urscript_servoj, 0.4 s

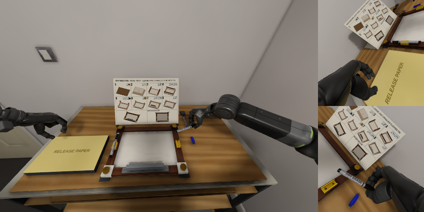R joints 82 65 -72 114 64 -66 40, 510 -262 115, 1 3 -100, 98 21 2, 10, tips 15 34 124, 24 59 126, 7 60 125, -10 43 56, -22 41 51. L joints 107 74 -100 88 110 -58 -28, 520 404 135, 0 0 -100, -79 61 0, 26, tips 15 -26 124, 23 -67 125, 6 -68 125, -10 -40 66, -21 -39 59. Torso joints 229. Base. Head -8 30. Camera 134 -12 532, 80 -12 -59, -14 -99 1
servoj([1.4320, 1.1408, -1.2653, 1.9950, 1.1225, -1.1433, 0.6960]) # right
rq_move(228) # right
set_thumb([0.015, 0.034, 0.124]) # right
set_index([0.024, 0.059, 0.126]) # right
set_middle([0.007, 0.060, 0.125]) # right
set_ring([-0.010, 0.043, 0.056]) # right
set_little([-0.022, 0.041, 0.051]) # right
servoj([1.8717, 1.2925, -1.7413, 1.5388, 1.9145, -1.0082, -0.4930]) # left
rq_move(185) # left
set_thumb([0.015, -0.026, 0.124]) # left
set_index([0.023, -0.067, 0.125]) # left
set_middle([0.006, -0.068, 0.125]) # left
set_ring([-0.010, -0.040, 0.066]) # left
set_little([-0.021, -0.039, 0.059]) # left
set_torso([0.229])
set_base([0.000, 0.000, 0.0000])
set_head([-0.1388, 0.5231])

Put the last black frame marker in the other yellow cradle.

servoj([1.4180, 1.1241, -1.2452, 1.9283, 1.3439, -1.0408, 0.3034]) # right
rq_move(255) # right
set_thumb([0.016, 0.043, 0.121]) # right
set_index([0.023, 0.054, 0.124]) # right
set_middle([0.006, 0.055, 0.123]) # right
rq_move(184) # left
set_index([0.023, -0.068, 0.125]) # left
set_ring([-0.010, -0.040, 0.065]) # left
set_head([-0.1405, 0.5231])
